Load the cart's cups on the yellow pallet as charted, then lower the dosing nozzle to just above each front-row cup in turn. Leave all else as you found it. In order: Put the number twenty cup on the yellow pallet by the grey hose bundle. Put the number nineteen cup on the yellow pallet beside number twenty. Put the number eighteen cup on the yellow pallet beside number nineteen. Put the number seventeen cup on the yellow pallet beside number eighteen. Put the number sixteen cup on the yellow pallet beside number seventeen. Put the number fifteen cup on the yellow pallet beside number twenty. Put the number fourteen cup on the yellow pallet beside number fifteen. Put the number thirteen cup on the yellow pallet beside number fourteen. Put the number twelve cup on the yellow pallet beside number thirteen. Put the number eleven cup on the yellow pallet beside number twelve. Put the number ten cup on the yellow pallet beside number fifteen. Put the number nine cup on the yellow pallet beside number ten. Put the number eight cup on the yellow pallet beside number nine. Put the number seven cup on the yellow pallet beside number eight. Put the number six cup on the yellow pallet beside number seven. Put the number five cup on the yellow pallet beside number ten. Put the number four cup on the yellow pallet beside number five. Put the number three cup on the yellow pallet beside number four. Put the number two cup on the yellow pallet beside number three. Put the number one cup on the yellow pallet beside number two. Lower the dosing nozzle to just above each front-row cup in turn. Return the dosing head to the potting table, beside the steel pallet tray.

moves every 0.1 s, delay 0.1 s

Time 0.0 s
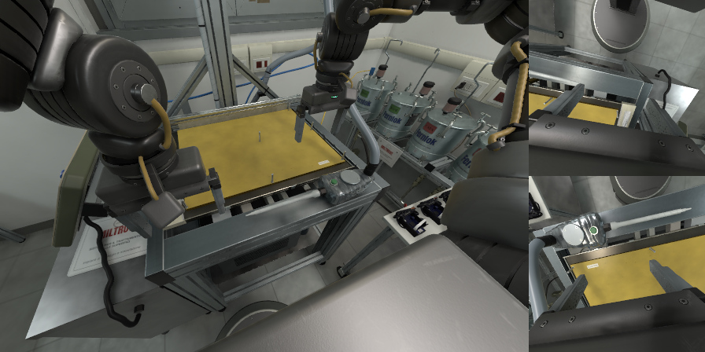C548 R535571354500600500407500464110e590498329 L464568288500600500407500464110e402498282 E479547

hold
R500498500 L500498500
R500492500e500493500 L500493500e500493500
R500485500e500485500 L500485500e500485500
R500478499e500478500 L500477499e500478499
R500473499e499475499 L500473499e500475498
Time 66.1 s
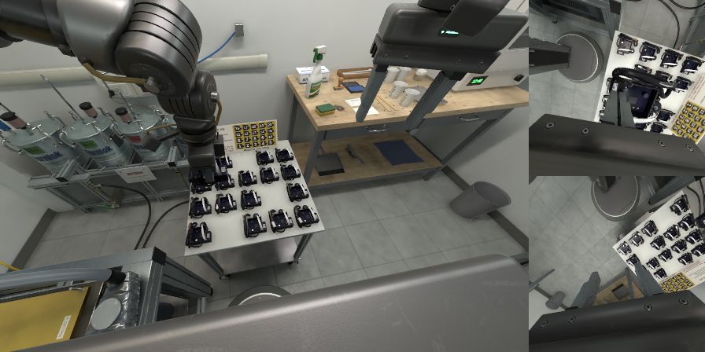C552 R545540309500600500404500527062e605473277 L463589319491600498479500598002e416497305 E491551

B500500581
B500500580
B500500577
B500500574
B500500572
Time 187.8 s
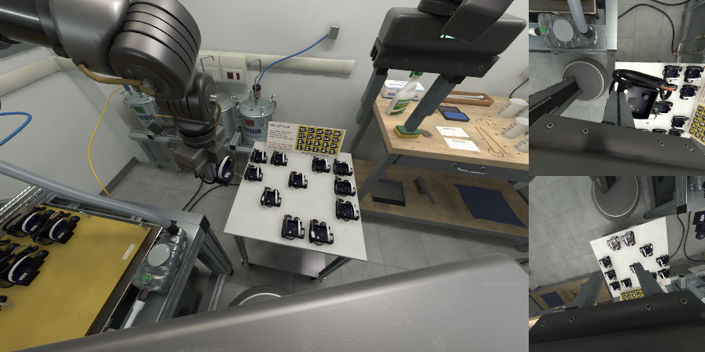C552 R545541309500600500404500527062e606473278 L463588320492600503540500592002e415498304 E491551

B500500576
R499499500 L499499500500499500500 B500500577
B500500577
B500500575
B500500570
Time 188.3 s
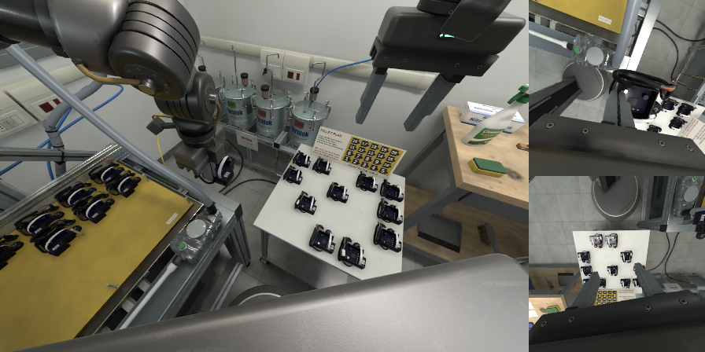C552 R545541309500600500404500527062e606473278 L463588320492600503539500592002e415498305 E491551

L501500499 B500500566
R501500499 B500500559
B500500551
B500500541
L501499500 B500500531
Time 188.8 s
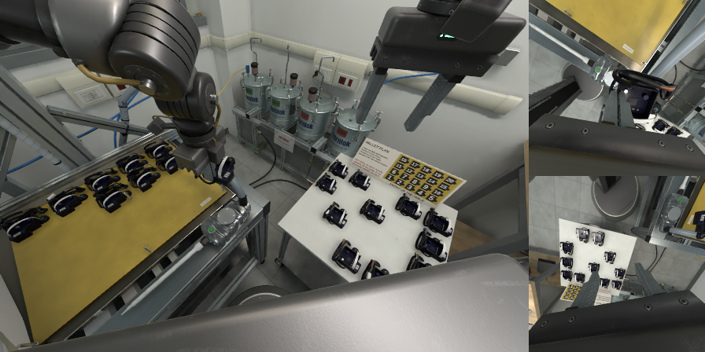C552 R545541309501600500404501527062e605473280 L463589320492600503539500592002e414498304 E491551

R502500499 L502499500 B500500520
B500500509
L502500500500501500500
hold
hold
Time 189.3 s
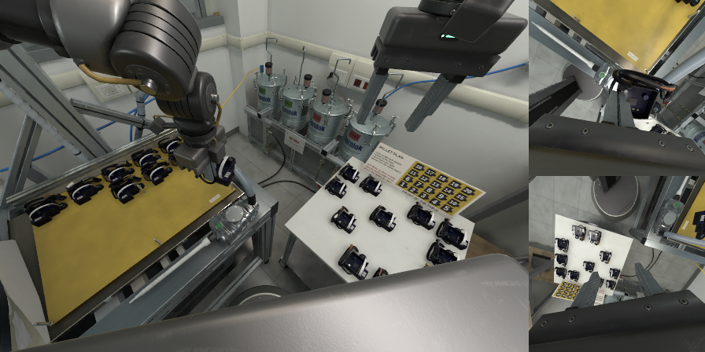C552 R545541309500600500404500527062e604473281 L463588320492600503540500592002e412498302 E491551

hold
hold
L497489497500503500500e498487491
L493480494500507500500e495476481
L481477493500509500500e483476476
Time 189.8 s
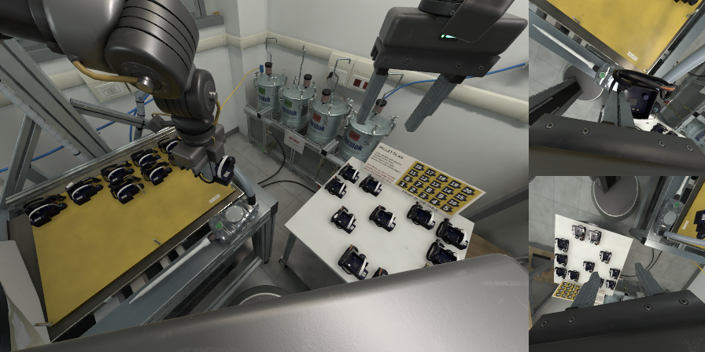C552 R545541309500600500404500527062e604474281 L463586320492600503543500590002e412497301 E491551

L467483493500509500500
L451496497500508500500
L440510500500506500500
L434518502500504500500
L434519502500504500500e448518480
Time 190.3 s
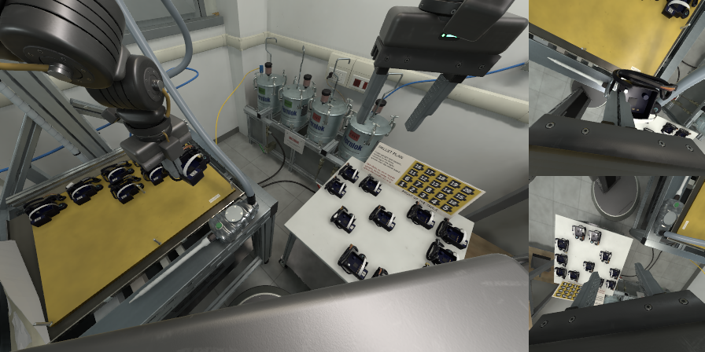C552 R545541309500600500404500527062e604473281 L442583318493600504555500584002e396492292 E491551

L434519501500504501500e451518477
L435519501501504501500e454520475
L435519501501504501500e455523474
L433519502501504500500e458524472
L433519502500504500500e463523471
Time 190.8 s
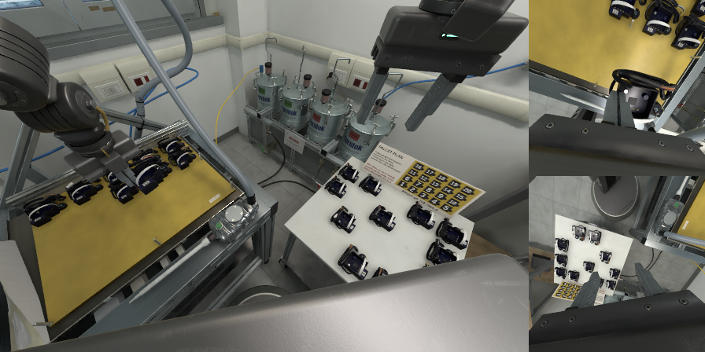C552 R545541309500600500404500527062e604474281 L408593319494600505560500580002e370503280 E490551

L433520502500504501500e466524471
L434519502501504501500e471523472
L434518502501504501500e474524474
L434518502501504501500e478525477
L434519502500504501500
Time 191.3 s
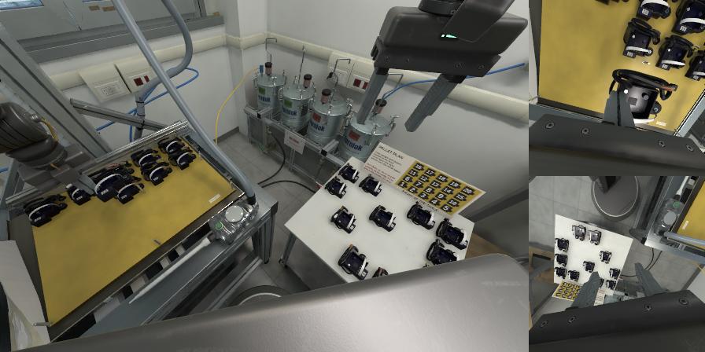C552 R545541309500600500404500527062e604473281 L375603320494600505566500575002e353515266 E490551

L433519503501504501500
L434520503501504501500
L439524503501503501500
L447531502501503501500e493526500
L464543503501502501500e493536503
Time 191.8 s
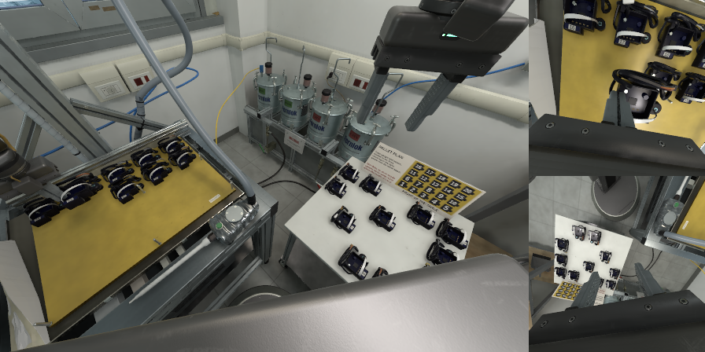C552 R545541309500600500404500527062e604473281 L343615321495600506571500570002e347526259 E491551

L481554502e495539506
L493554502e498536508
L499545502e500528507
L501530502
L502519501
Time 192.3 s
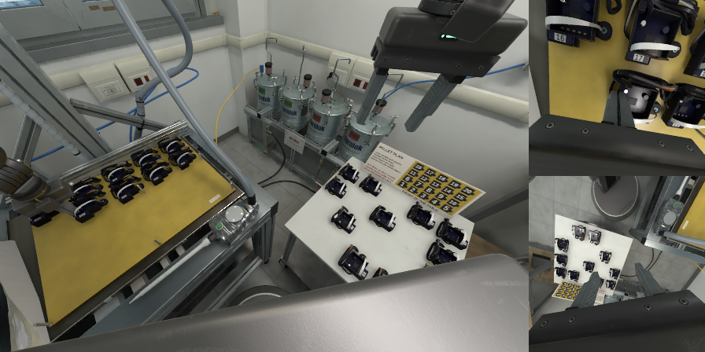C552 R545541309500600500404500527062e605473281 L335639322494600506572500569002e345543262 E491551

L501509500
L501503500
hold
hold
L500500500
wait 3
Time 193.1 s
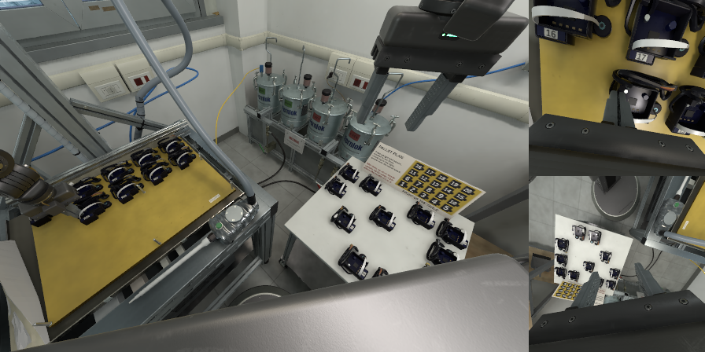C552 R545541309500600500404500527062e604473281 L335642322494600507572500569002e345545262 E491551

L500500501500500500514
L500500501500500500512
hold
L500500500
hold
L500492500
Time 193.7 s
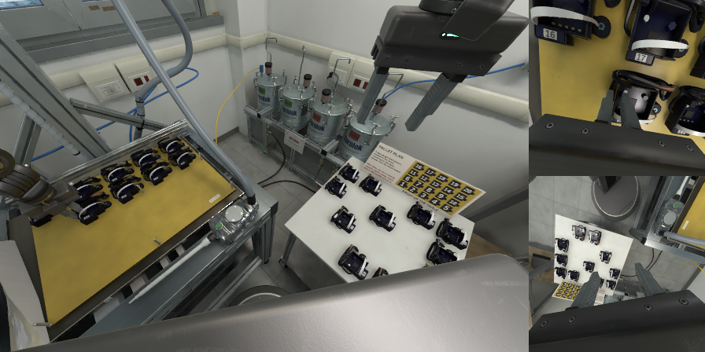C552 R545541309500600500404500527062e604473281 L335642322494600507572500569014e345545263 E491551

L501481500499500500500
L502464501
L502451500
L509446500500499500500
L518450500500498500500
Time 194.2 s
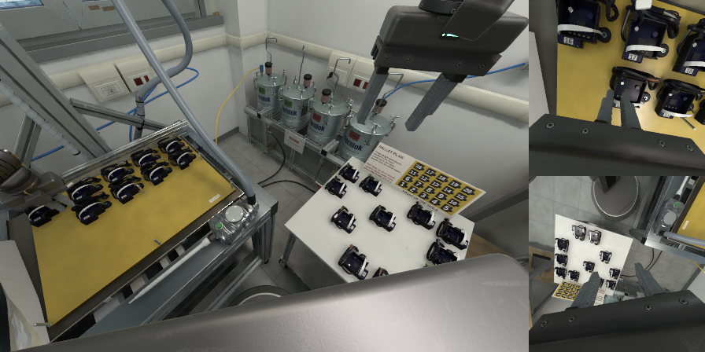C552 R545541309500600500404500527062e604473281 L336626322494600506572500570014e345540261 E491551

L534463500500494500500e504478501
L548475501499489500500e507477506
L560484501499486500500e511476514
L566487501499485500500e514477519
L569488500500485499500e517478523
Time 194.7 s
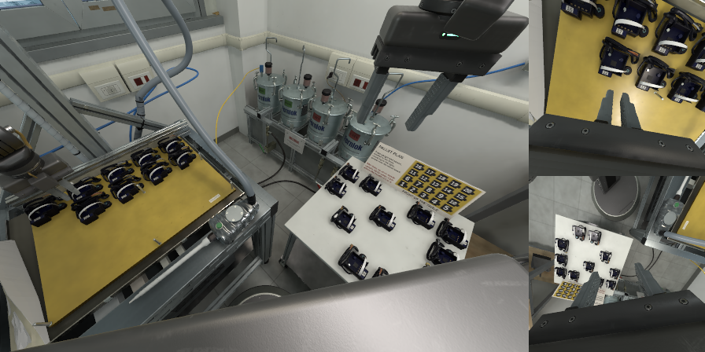C552 R545541309501600500404501528062e604473281 L357611322493600505560500580014e347529261 E491551

L569489500500485499500e521477527
L569488500500485499500e526476531
L570489500499485499500e530479535
L570488500499485499500e534480536
L570488500499484499500e541474536
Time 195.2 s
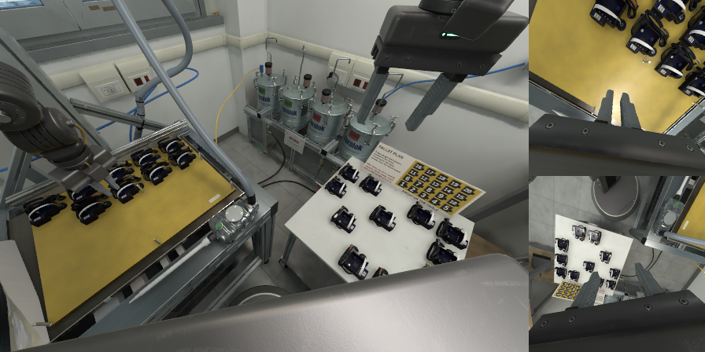C552 R545540309501600500404501527062e604473281 L391605322491600503537500593014e358517275 E491551

L569487500500485499500e545473534
L569486499500485499500
L569485499500486499500
L569484498499486499500
L568484498499486499500e552484524
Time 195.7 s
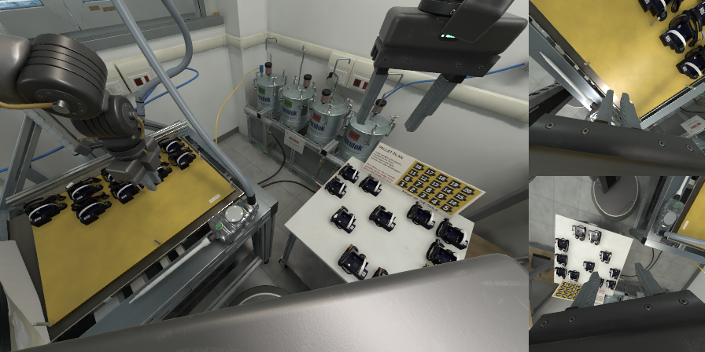C552 R545541309500600500404500527062e604473281 L425598322491600501512500599014e380506291 E491551

L568483498499486499500
L564484498500487500500
L559485498500488500500
L547488498500490499500
L533492499500493499500
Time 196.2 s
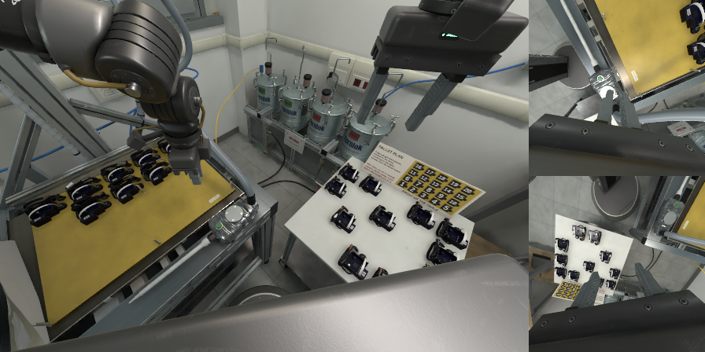C552 R545541309500600500404500528062e604473281 L457590321491600499489500599014e406499301 E491551

L517496500500496499500
hold
hold
hold
hold
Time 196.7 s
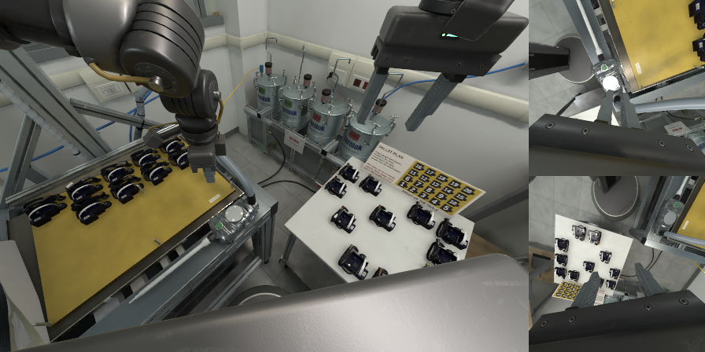C552 R545541309500600500404500527062e604473281 L463589320492600498484500599014e414499303 E491551

hold
B500500496
B500500490
B500500483
B500500478
B500500473
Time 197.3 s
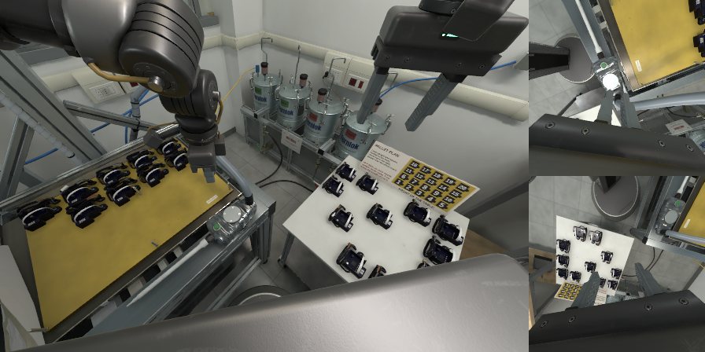C552 R545541309500600500404501527062e604473281 L463589320492600498484500599014e414499303 E491551

B500500467
R501500499 L501500500 B500500462
B500500457
B500500452
L501499499 B500500447
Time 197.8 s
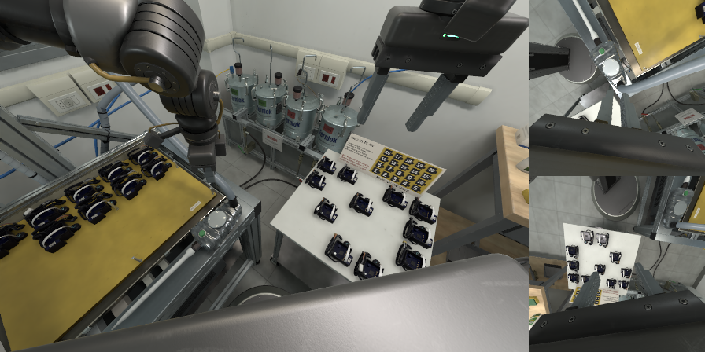C552 R545541309500600500404500527062e604473281 L464589320492600498484500599014e414499303 E491551

B500500443
B500500439
B500500435
L500500500 B500500431
B500500428
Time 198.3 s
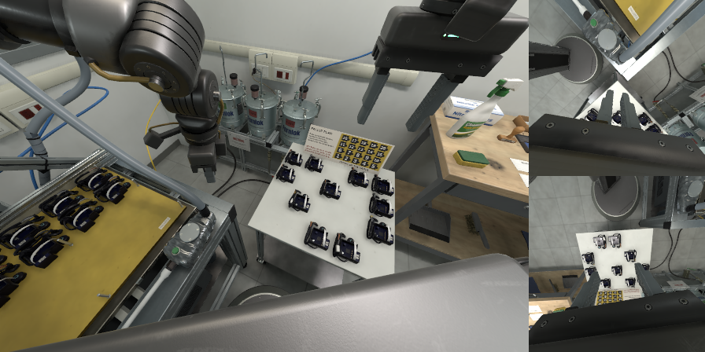C552 R545541309500600500404500527062e604473281 L464589320492600498484500599014e414499303 E491551

L501500500 B500500425
B500500423
R501500499 B500500421
B500500419
B500500418
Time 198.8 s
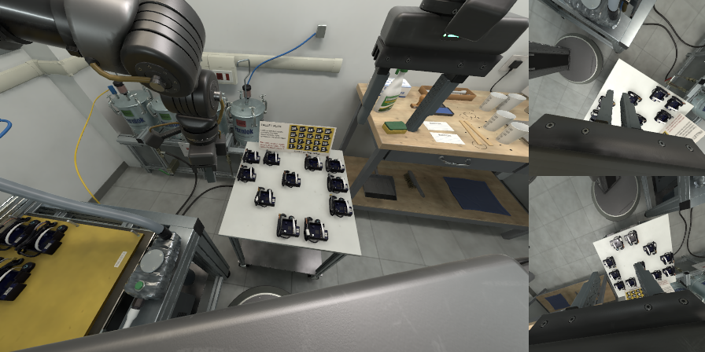C552 R545541309500600500404500527062e604473281 L464589320492600498484500599014e414499303 E491551

B500500416
B500500415
B500500415
B500500415
B500500416
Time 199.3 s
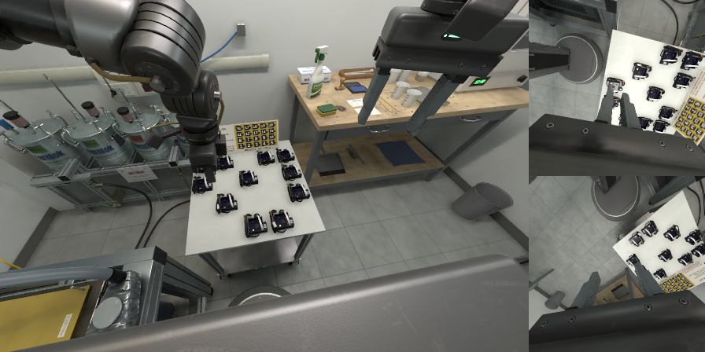C552 R546541309500600500404500527062e605474281 L464589320492600498484500599014e414499303 E491551

B500500418
B500500419
B500500420
B500500422
B500500426
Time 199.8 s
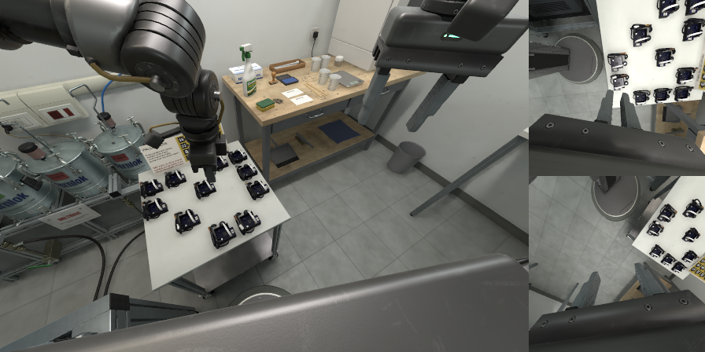C552 R546541309500600500404500527062e605474281 L464589320492600498484500599014e414499303 E491551

B500500428
B500500431
B500500436
R499499500 B500500439
B500500443
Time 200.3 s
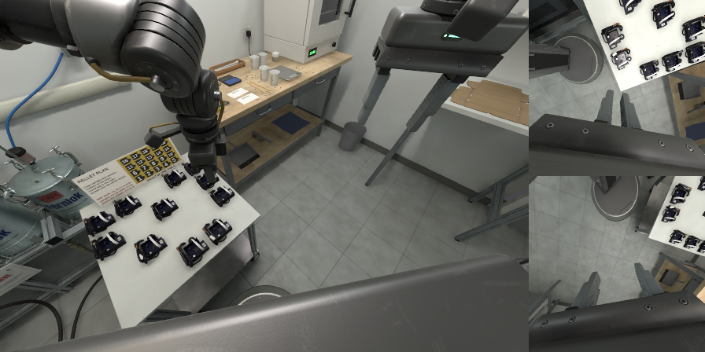C552 R545541309500600500404500527062e604474281 L464589320492600498484500599014e414499303 E490551

B500500448
B500500453
B500500457
B500500462
L499500499 B500500467
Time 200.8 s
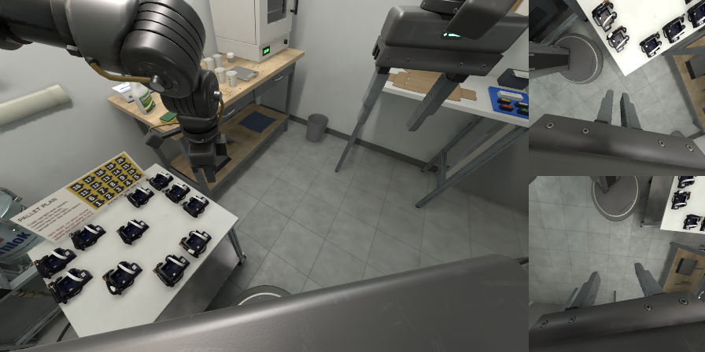C552 R545541309500600500404500528062e604473281 L464589320492600498484500599014e414499303 E490551

R499500500 B500500473
B500500479
L499500500 B500500485
L498500500 B500500490
R499500500
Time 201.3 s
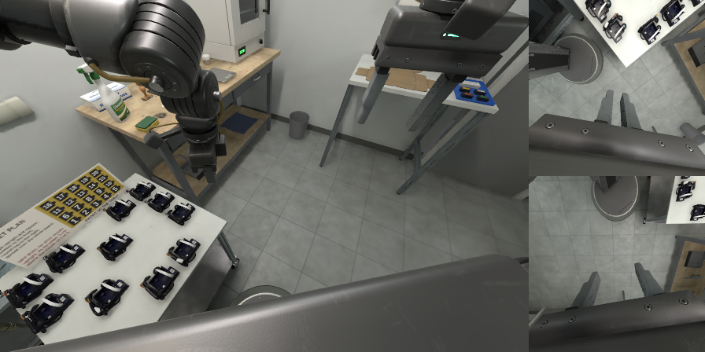C552 R545541309500600500404500527062e604473281 L464589320492600498484500599014e413499303 E490551

R499500500
hold
hold
hold
hold
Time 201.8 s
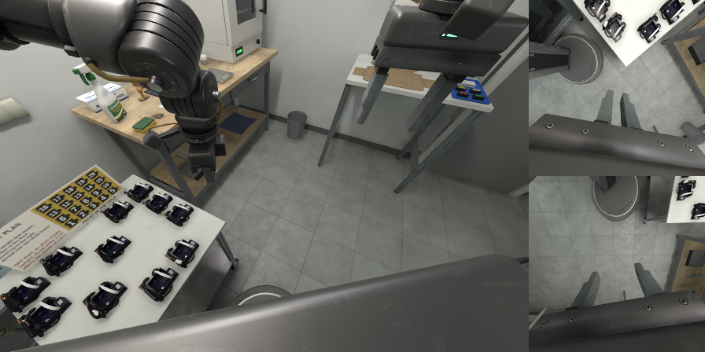C552 R545541309500600500404500527062e604473281 L463589320492600498484500599014e413499303 E491551

L492506504500497500500e496499498
L482514509500494500500e491500498
L469523515500490500500e481509501
L459530520500487500500e473520504
L452535524500484500500e468528505
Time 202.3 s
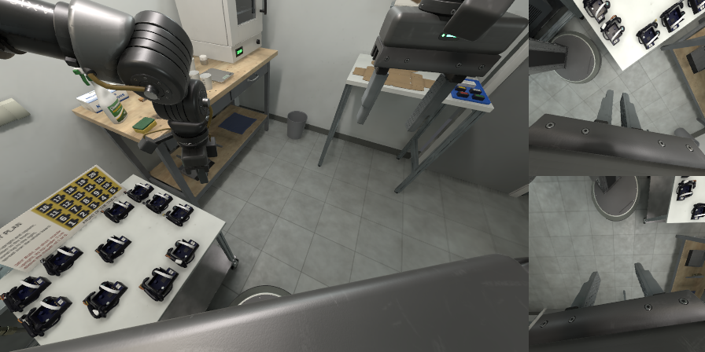C552 R545541309500600500404500527062e604473281 L455595325492600498475500597014e409500303 E491551

L450538526500483500500e468530505
L449538526500483500500e467535504
L449538525501484500500
L449539525501483501500
L449538525501483501500
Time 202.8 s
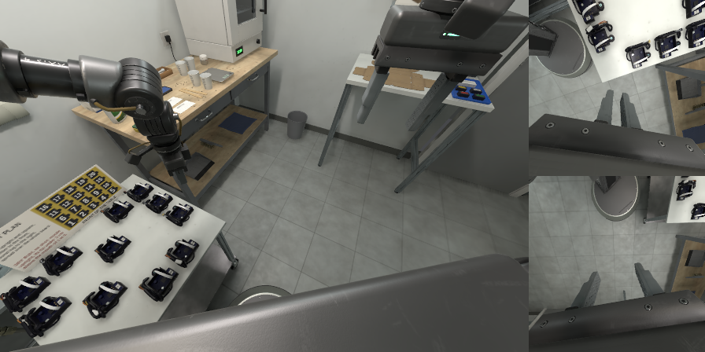C552 R545540309500600500404500527062e604473281 L430614338493600495448501585014e394516305 E490551

L449538526500483500500
L450538526500483500500
L452538525501482500500
L457536523501482501500
L466530518501484501500e496532503
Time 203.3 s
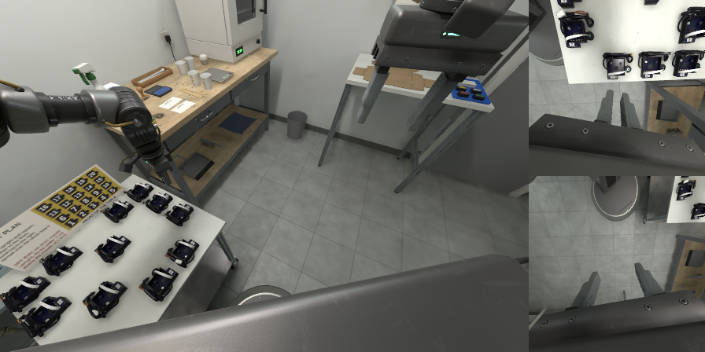C552 R545540309500600500404500527062e604473281 L405633350495600493424501566014e385533306 E491551

L476525513501488500500e499529503
L478529511501491500500e501529503
L476536513501494501500e507535506
L476544513501495501500e512543507
L479547512501495500500e517546508
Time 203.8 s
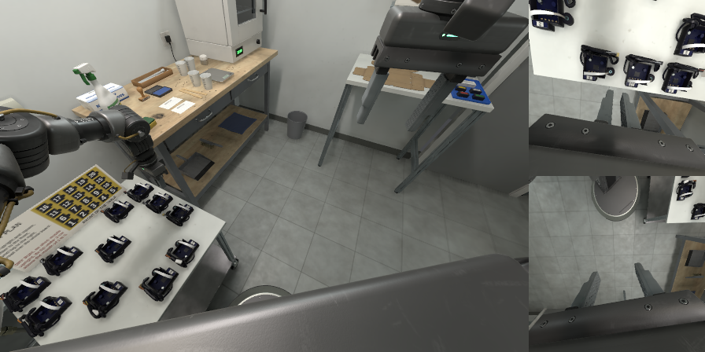C552 R545541309500600500404500527062e604473281 L391650357496600492414500551014e386549309 E490551

L485541508500496500500
L492529506500497500500
L497514504
hold
hold
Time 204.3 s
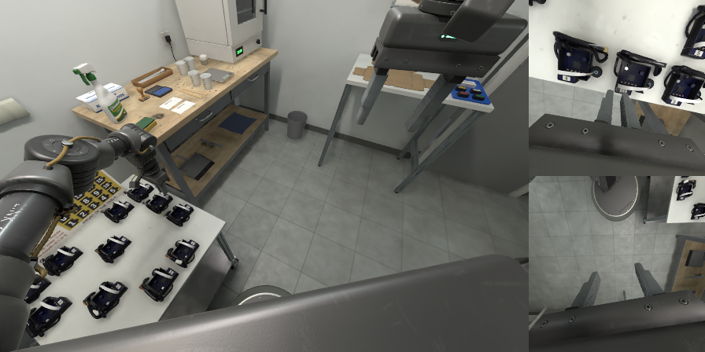C552 R545541309500600500404500527062e604474281 L386665360496600492411501546014e395566311 E491551

L500500500
hold
L498502495
L494504487
L492509482501500500500
